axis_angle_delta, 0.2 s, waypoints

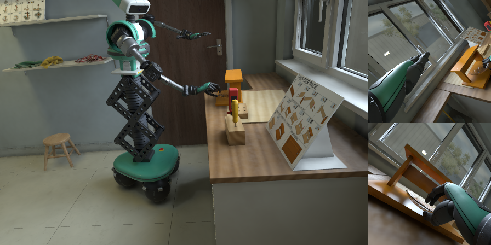R 588 -50 790, 81 0 -59, 59 0 81, 21, tips 15 29 124, 23 65 125, 6 65 125, -10 40 65, -21 39 58. L 462 343 1078, 54 -33 -78, -61 48 -63, 29, tips 55 -104 74, 27 -144 97, 4 -153 102, -18 -145 97, -40 -123 85. Base. Camera 707 -1870 1291, -19 92 -36, 98 16 -9

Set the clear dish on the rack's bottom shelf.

right position: -4.4 -0.1 1.2; rotation: -0.84 -0.54 -0.06 0.2; gripper: 2.2; thumb: 0.0 -0.1 0.0; index: 0.0 0.0 0.0; middle: 0.0 0.0 0.0; ring: 0.0 0.0 0.1; little: 0.1 0.0 0.2
left position: 0.0 -0.1 0.0; gripper: 2.9; thumb: 0.0 0.0 0.0; index: 0.0 0.0 0.0; middle: 0.0 0.0 0.0; ring: 0.0 0.0 0.1; little: 0.0 0.1 0.1
base: 0.0 0.0 0.0
